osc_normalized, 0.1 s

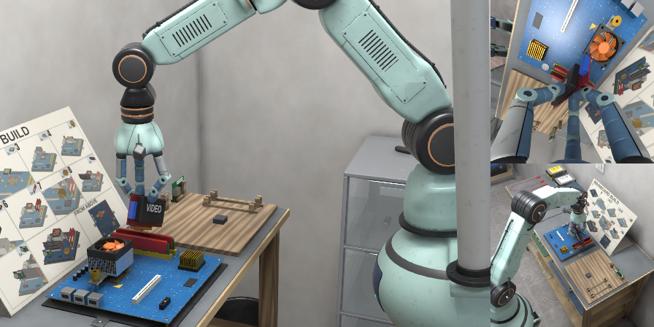R 515 163 153, 1 -1 -100, 100 -6 1, 8, tips 0 -20 146, 5 6 145, -6 6 143. Base. Camera 3 1193 605, 27 -91 -32, -96 -28 0

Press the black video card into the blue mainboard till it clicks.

[-0.057, 0.126, -0.010, 0.000, 0.000, 0.000, 0.64, 0.000, 0.000, 0.000, 0.000, 0.000, 0.000, 0.000, 0.000, 0.000, 0.000, 0.000, 0.000]
